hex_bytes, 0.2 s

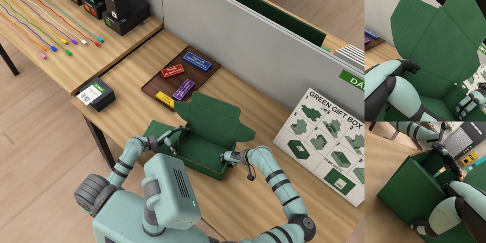R 171 1328 602, -17 98 8, -89 -19 42, 11, tips 13 20 105, 18 43 104, 4 44 104. L -5 1270 674, 91 12 -40, -41 7 -91, 81, tips 20 25 95, 18 -103 95, 6 -105 96. Base. Camera 1356, -1 85 52, 100 1 0

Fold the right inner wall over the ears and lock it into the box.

8038276FC89B80D804ABD7FF7DC80080088F80C80088780C800800800800800800000800800800800800800800800800800800800
